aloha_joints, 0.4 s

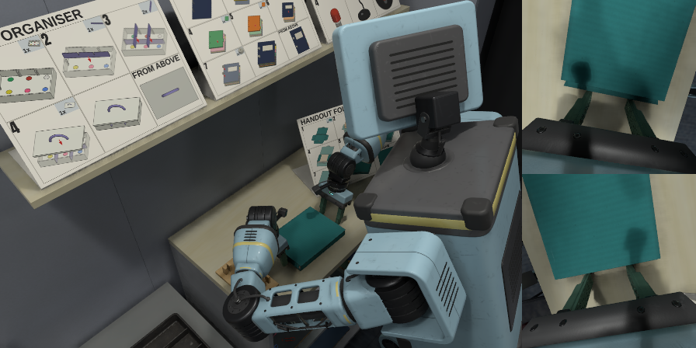R joints 97 55 -108 122 68 -58 -3, 380 -200 19, 5 21 -98, 97 -26 0, 60. L joints 80 24 -78 95 70 -82 -39, 450 46 22, -6 -20 -98, -96 27 1, 60. Torso joints 455. Base. Camera -24 754 1063, 45 -63 -63, -84 -54 -6
[1.388, 0.418, -1.361, 1.652, 1.215, -1.424, -0.677, 0.54, 1.701, 0.952, -1.881, 2.124, 1.194, -1.018, -0.054, 0.55, 0.455, 0.000, 0.000, 0.000]

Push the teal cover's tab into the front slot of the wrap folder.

[1.388, 0.400, -1.363, 1.649, 1.208, -1.427, -0.662, 0.54, 1.707, 0.949, -1.888, 2.123, 1.196, -1.013, -0.052, 0.55, 0.456, 0.000, 0.000, 0.000]
